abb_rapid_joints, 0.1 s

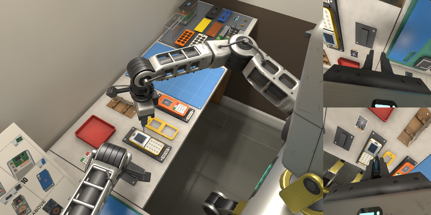R joints 101 11 -94 75 -79 91 7, 485 -8 113, 0 0 -100, 83 -55 0, 16. L joints 115 48 -118 117 91 -66 80, 428 177 61, 20 -7 -98, -22 97 -11, 20. Torso joints 304. Base. Camera 160 307 759, 38 -48 -79, -76 -65 3
T_ROB_R: MoveAbsJ [101.4,10.7,-94.4,75.0,-78.7,90.7,7.4], vmax, fine, tool0;
T_ROB_R: g_MoveTo 15.8;
T_ROB_L: MoveAbsJ [114.6,48.2,-118.0,117.3,91.4,-66.4,79.9], vmax, fine, tool0;
T_ROB_L: g_MoveTo 20.5;
Set_torso [303.9];
Set_base [0.0,0.0,0.0];

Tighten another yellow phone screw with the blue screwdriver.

T_ROB_R: MoveAbsJ [100.2,10.1,-92.8,73.5,-80.2,91.8,-22.2], vmax, fine, tool0;
T_ROB_R: g_MoveTo 0.0;
Set_base [-0.1,0.0,0.0];
